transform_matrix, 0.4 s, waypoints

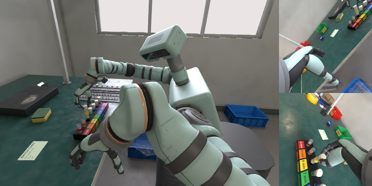R 597 85 116, -8 2 -100, 72 69 -4, 14, tips 13 26 104, 20 53 105, 5 52 105. L 355 434 194, 0 0 -100, -100 0 0, 81, tips 13 10 103, 18 -89 104, 3 -90 105. Base. Camera 224 648 494, 17 -88 -44, -98 -19 1
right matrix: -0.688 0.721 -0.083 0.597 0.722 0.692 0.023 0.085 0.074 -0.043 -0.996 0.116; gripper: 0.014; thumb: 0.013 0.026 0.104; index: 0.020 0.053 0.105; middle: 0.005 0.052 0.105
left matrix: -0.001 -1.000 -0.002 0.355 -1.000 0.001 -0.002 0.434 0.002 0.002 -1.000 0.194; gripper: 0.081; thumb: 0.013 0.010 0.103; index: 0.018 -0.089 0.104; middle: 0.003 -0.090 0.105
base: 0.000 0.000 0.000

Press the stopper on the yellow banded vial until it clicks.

right matrix: -0.691 0.722 -0.020 0.594 0.722 0.692 0.010 0.086 0.021 -0.008 -1.000 0.114; gripper: 0.000; thumb: 0.013 0.038 0.101; index: 0.019 0.046 0.103; middle: 0.005 0.046 0.102
left matrix: -0.001 -1.000 -0.001 0.355 -1.000 0.001 -0.001 0.434 0.001 0.001 -1.000 0.194
base: 0.000 0.000 0.001
